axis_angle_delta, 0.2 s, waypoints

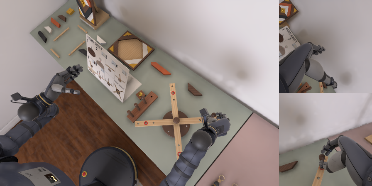R 715 -525 218, 48 26 -84, 50 -87 2, 22, tips 15 27 124, 24 63 126, 6 64 125, -10 43 56, -22 42 51. L 536 32 490, 59 -80 -9, -80 -60 3, 96, tips 15 12 123, 21 -106 124, 4 -106 125, -13 -107 122, -28 -104 102. Base. Camera 458 -405 1014, 24 31 -92, 48 -86 -17

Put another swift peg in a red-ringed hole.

right position: -1.6 1.1 2.1; rotation: 0.82 -0.01 0.57 0.1; gripper: 3.7; thumb: 0.0 -0.6 0.0; index: 0.0 1.0 0.0; middle: 0.0 0.8 0.0; ring: 0.0 -0.3 0.5; little: 0.0 -0.1 0.3
left position: 0.0 0.0 0.0; rotation: 0.26 -0.96 0.10 0.1; thumb: 0.0 0.0 0.0
base: 0.0 0.0 0.0
